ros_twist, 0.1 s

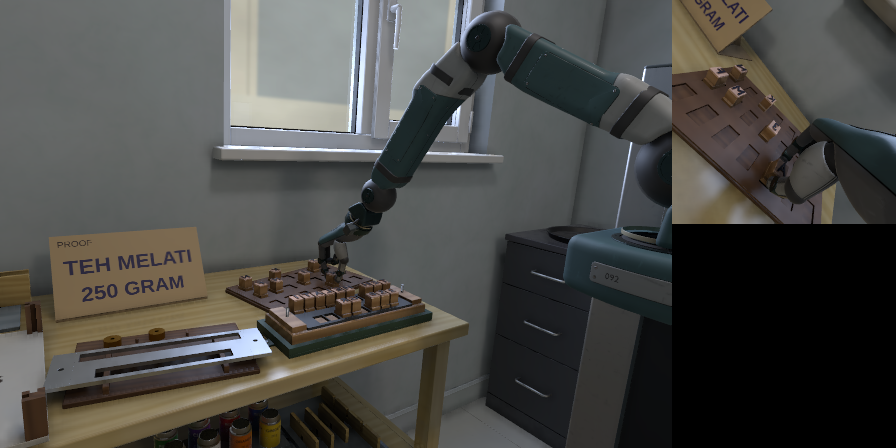R 187 -607 36, -4 -1 -100, 23 -97 0, 8, tips 15 30 124, 16 62 125, 7 44 71. Base. Camera 760 213 365, -56 -80 -20, -82 56 5

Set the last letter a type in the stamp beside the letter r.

twist: {linear: {x: 0.000, y: -0.001, z: 0.148}, angular: {x: 0.00, y: 0.00, z: 0.00}}
gripper: {position: 0.000}
thumb: {thumb_x: 0.000, thumb_y: 0.000, thumb_z: 0.000}
index: {index_x: 0.000, index_y: 0.000, index_z: 0.000}
middle: {middle_x: 0.000, middle_y: 0.000, middle_z: 0.000}
cmd_vel: {linear: {x: 0.000, y: 0.000}, angular: {z: 0.00}}
